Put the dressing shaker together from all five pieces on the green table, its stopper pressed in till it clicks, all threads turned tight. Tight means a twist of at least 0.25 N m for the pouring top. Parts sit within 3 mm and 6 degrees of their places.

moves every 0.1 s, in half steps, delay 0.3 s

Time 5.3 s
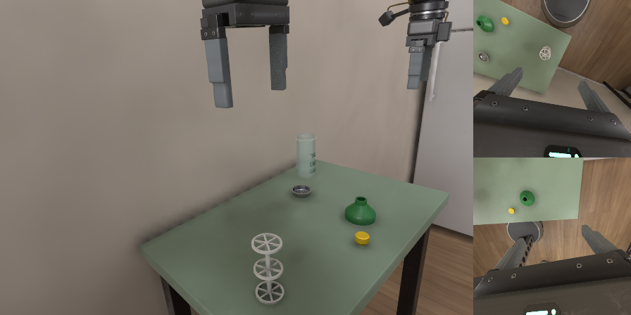C521 R600530422500600500562500579110e653450389 L506516349500600500438500421110e514435277

hold
B500500506
B500500519
B500500531
R494498498 L495500497 B500500531
R494498498 B500500518
R501500498 L500500500
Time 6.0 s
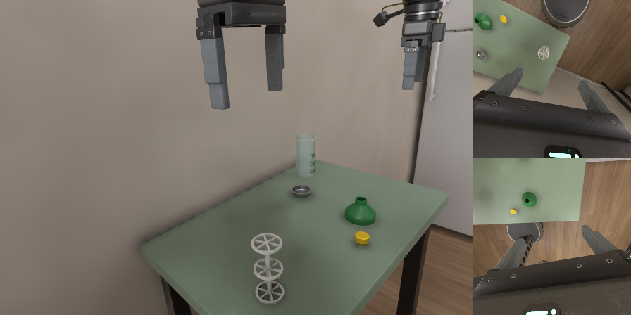C521 R594530423500600500558500581110e648450392 L503516345500600500442500419110e514435274

hold
hold
R502500501
hold
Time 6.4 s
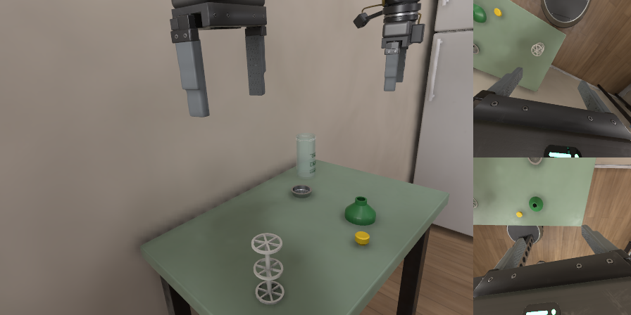C521 R588530422500600500555500583110e643450393 L499516342500600500445500417110e514435272

L495500496
hold
hold
hold
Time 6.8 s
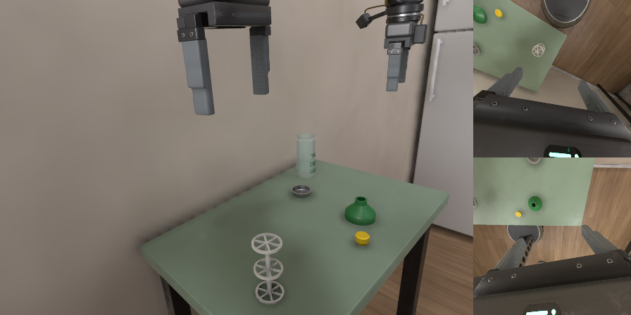C521 R588530423500600500556500583110e644450393 L500516342500600500444500417110e514435272

hold
hold
R498490499e500492500 L498492499e500492500
R498474499e500476500 L498474499e500476500
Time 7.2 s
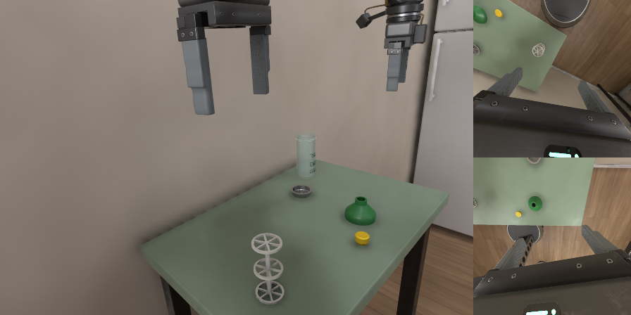C521 R589530423500600500556500583110e644450393 L500516342500600500444500417110e514435272

R500456500e500458497 L500456500e501460498
R501446498e498450496 L501446498e501452498
R501444498e499448494 L501444498e504452498
R500452497e501454498 L500452497e501454498
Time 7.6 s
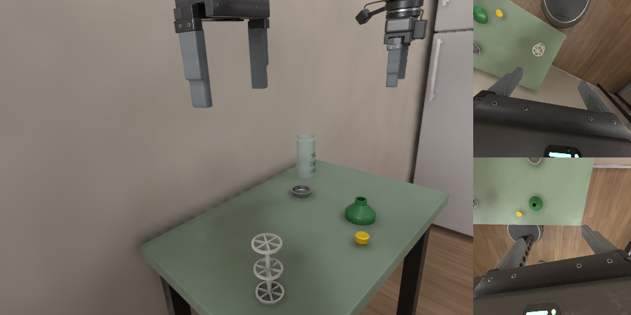C521 R588525423500600500556500583110e644446393 L500512342500600500444500417110e514431271

R500464500e502460504 L498464499e499458502
R500480500e501474508 L500482500e495470503
hold
hold
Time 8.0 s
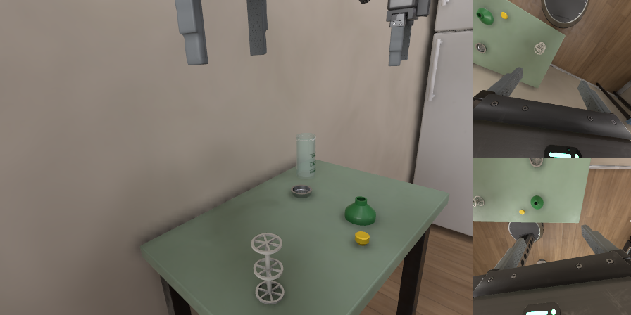C521 R589516422500600500556500583110e644436393 L500502342500600500444500417110e514422271

hold
R500498500
hold
R505508497496500502500 L498506499504496498500
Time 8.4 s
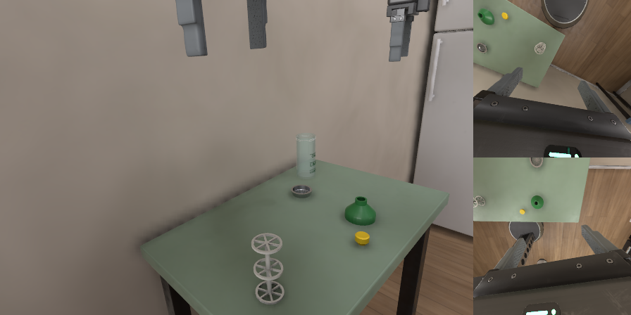C521 R589515423500600500556500583110e644435393 L500501342500600500444500417110e514420272

R516530493487500507500 L496528499512484492500
R533562488475502516500e557560522 L493554499521470481497
R546596481460502524500e583602533 L487576500531452468500
R547618476450498534495e592634538 L487584500537440458494
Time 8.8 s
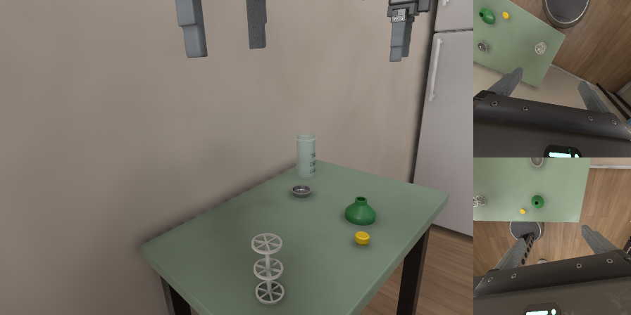C521 R590517422498600496555504583110e646437395 L500503342502600503448504415110e510420270

R537634473444494545500e582652538 L489584501538434446500
R513636477442492556496e555644534 L492578501536436439496
R481634485442488569500e516640544 L490572500532440434500
R447624496452484579496 L488570498529442428496
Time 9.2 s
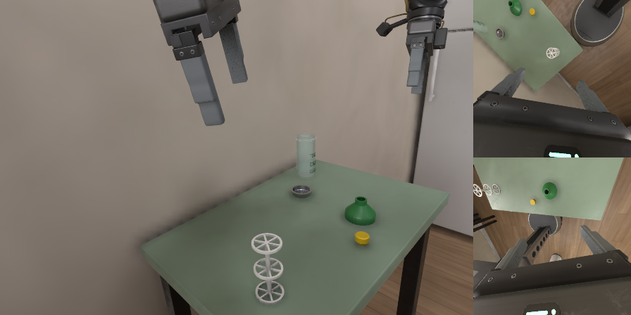C521 R599539418476591465549542576105e663462401 L498519342522593530487533406103e480431259

R410604513468484585500 L487570500526446423500
R379576529487486584497 L486572499522452418497e404678431
R363550544507490575500 L485572496519460415500
R357530554524492566500 L483578492516466413500
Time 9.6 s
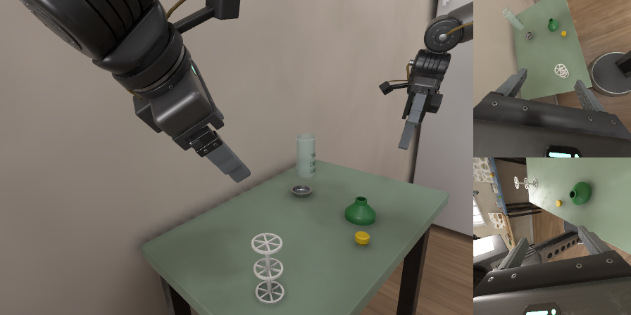C521 R590563417444552436508581558098e662490411 L496533342543568559542543420095e454458244

R359512567540494552497 L480584489516474413500
R366504575551492538494 L480586487512482425500
R388498579558492521500e384508536 L483568489508490455500
R405494583564490510500 L489550494
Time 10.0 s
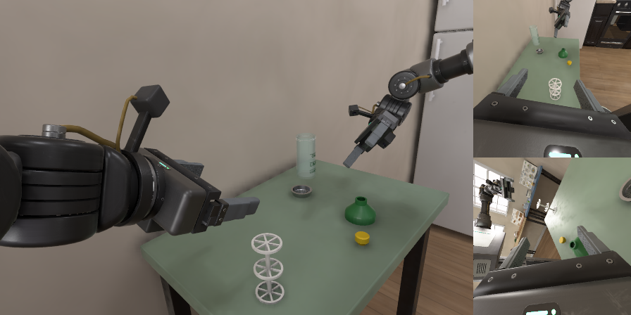C521 R562570427430529435467567566092e644515419 L493549341556531577578514439092e442497232

R430494585567486497500 L496530499502500497500
R450492591569480484500
R467492596574478472495 L501504498
R485494598575474460500
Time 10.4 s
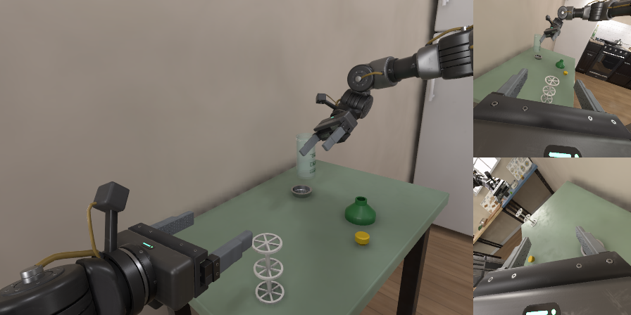C521 R542570442431547445455532584089e621513426 L490560340557517580582500442092e443513230

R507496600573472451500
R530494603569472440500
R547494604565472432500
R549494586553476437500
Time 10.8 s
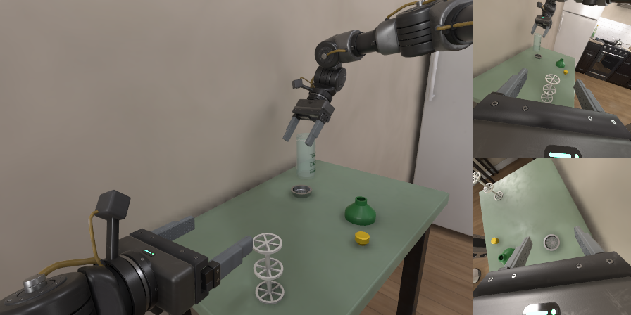C521 R538569461454582467444502583084e596497427 L490560340557517580582500442092e443514230

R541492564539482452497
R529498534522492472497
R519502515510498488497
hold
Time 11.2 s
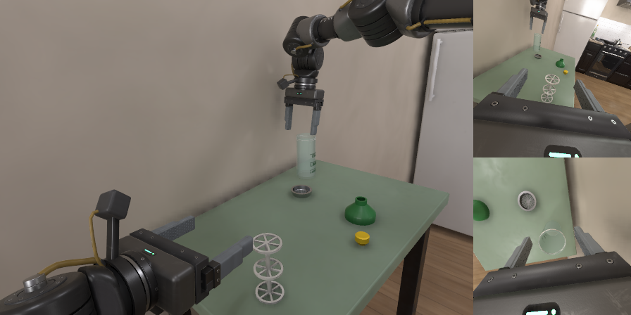C521 R546568478494600496430499571084e573492420 L490560340557517580581500442092e443514230

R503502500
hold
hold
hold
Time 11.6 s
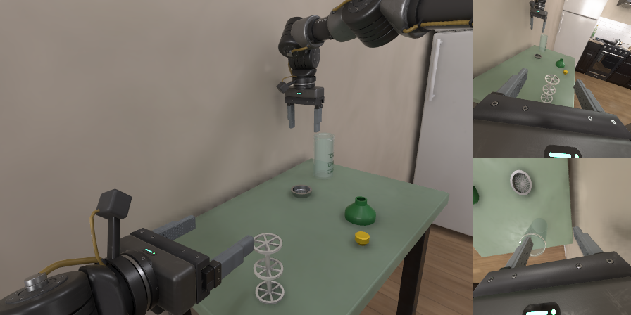C521 R549568480499600500429499571081e572492420 L490560340557517580581500442092e443514230

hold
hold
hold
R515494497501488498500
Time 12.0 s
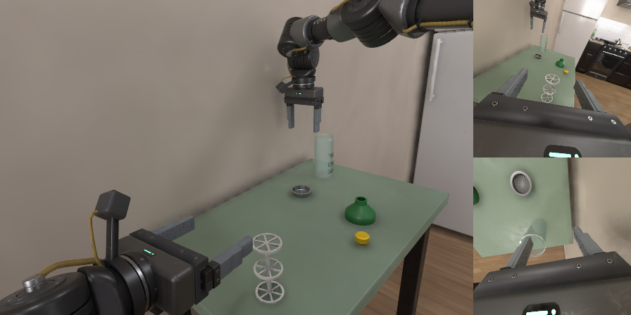C521 R548568480499600500429500571081e572492420 L490560340557517580581500442092e443514230

R532490492501472498500
R551492487500448500500
R563500482498430499500
R561504482498438499500
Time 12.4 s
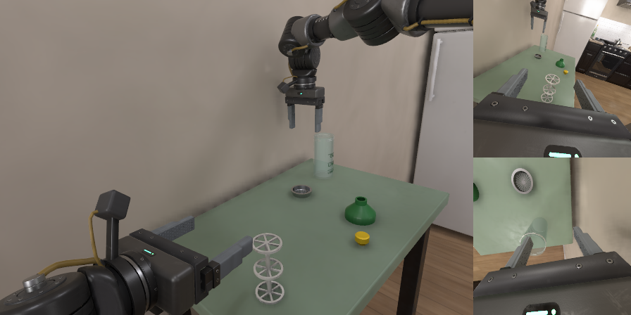C521 R551567479500600500424500565081e577489421 L490560340557517580581500442092e443514230

R545506485500460500500e571494513
R525504492500482500500
hold
hold
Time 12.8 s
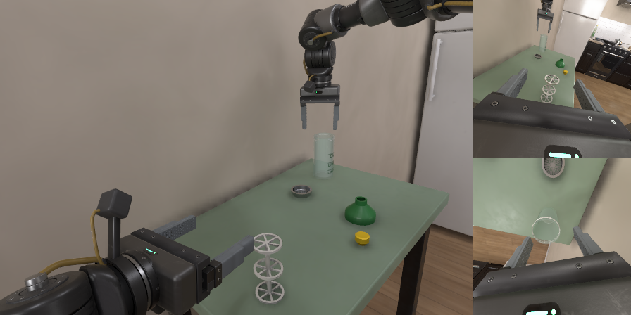C521 R562568476500600500405500530081e594483425 L491560340557517580581500442092e443514230

R501512498
R501526498
R501544498
R500552500
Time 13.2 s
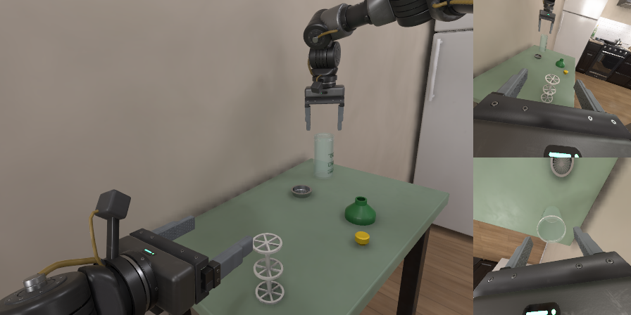C521 R563568476500600500404500528081e596484425 L490560340557517580581500442092e443514230

R500546500
R500532500500500500460
R501514498500500500460
R501504498500500500460
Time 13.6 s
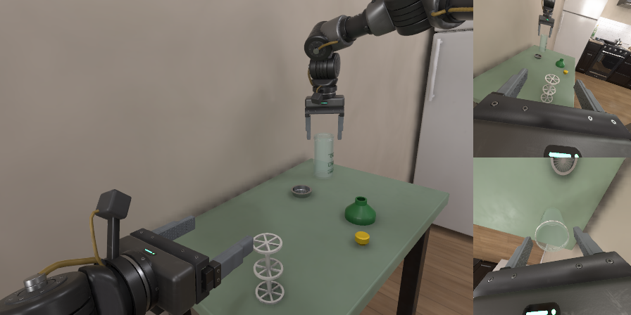C521 R563578476501600500404501528081e596489426 L490560340557517580581500442092e443514230

hold
R500500500500500500460
R500500500500500500490
R500498497500500500490
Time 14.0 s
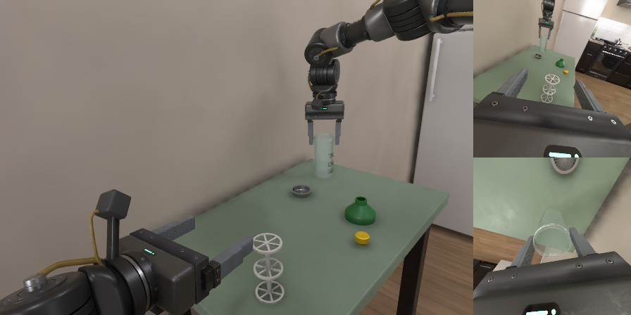C521 R563580476500600500404500528061e596490426 L490560340557517580581500442092e443514230

R497482485500500500490
R489464466
R476456427
R464458392
R457470368
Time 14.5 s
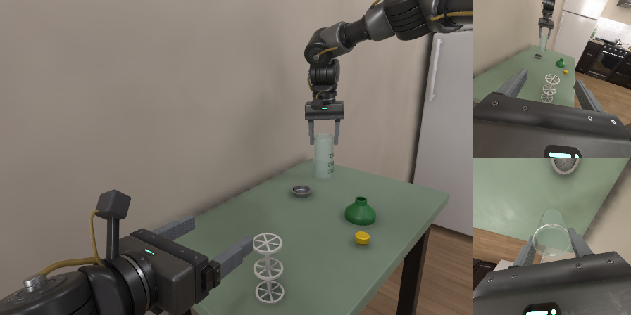C521 R563578474501600500404501528061e598488426 L490560340557517580581500442092e443514230

R455480364499500502500
R455492361
R454498363e488492498
R453506360e465484495
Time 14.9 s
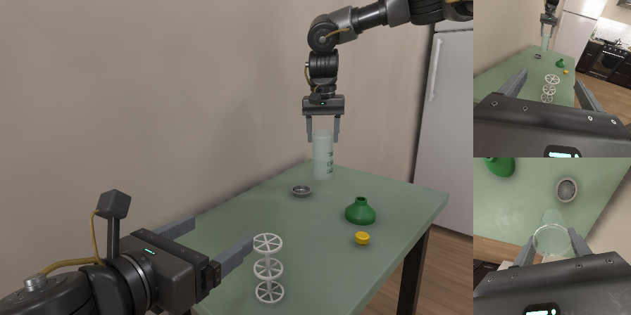C521 R556571453501600501404500528061e607484426 L490560340557517580581500442092e443514230

R455514361e453486495
R460524371e438500494
R463534386e435510494
R478538426
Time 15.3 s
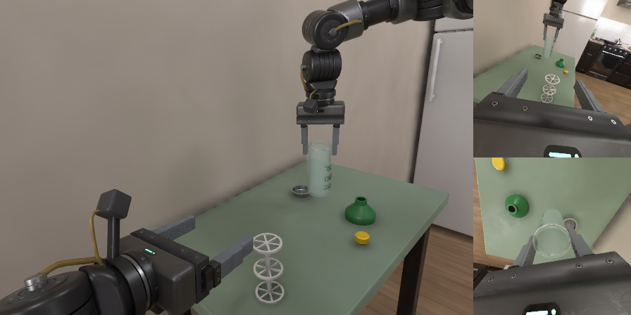C521 R547571426500600501404500528061e602482426 L490560340557517580581500442092e443514230

R487536459497500500519
R496522486
hold
hold
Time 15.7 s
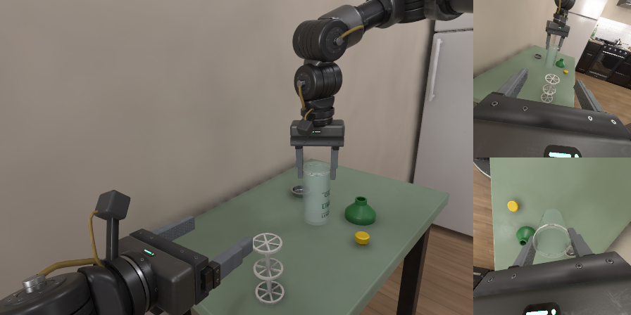C521 R541578407500600501404500528061e592484425 L490560340557517580581500442092e443514230

hold
hold
R497476495
R491454485
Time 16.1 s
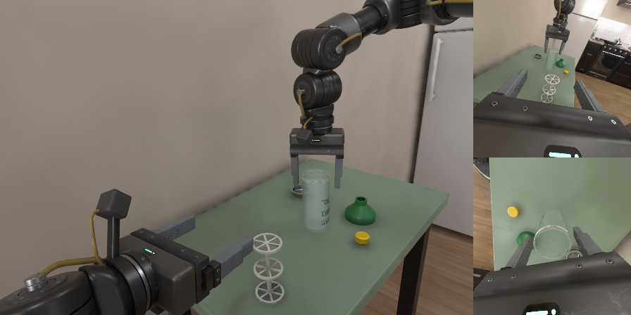C521 R540580406500600500404500528080e592485425 L490560340557517580581500442092e443514230

R469446455
R450456422500498500497
R430474395500492500500e396472463
R422492383500482500500e379480452
